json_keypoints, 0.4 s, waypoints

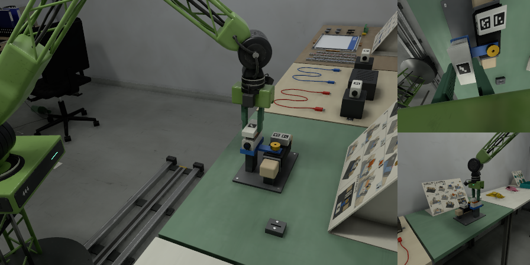R 898 30 147, 0 0 -100, 93 -38 0, 35. Base. Camera 843 -870 648, -10 87 -49, 99 8 -6
{"arm": {"points": [898.7, 30.1, 266.7, 873.1, 40.4, 146.7, 923.7, 19.7, 146.6]}, "base": [0.0, 0.0, 0.000]}

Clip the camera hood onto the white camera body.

{"arm": {"points": [898.6, 30.1, 256.0, 889.1, 33.8, 136.0, 907.6, 26.3, 136.0]}, "base": [0.0, -0.1, 0.000]}
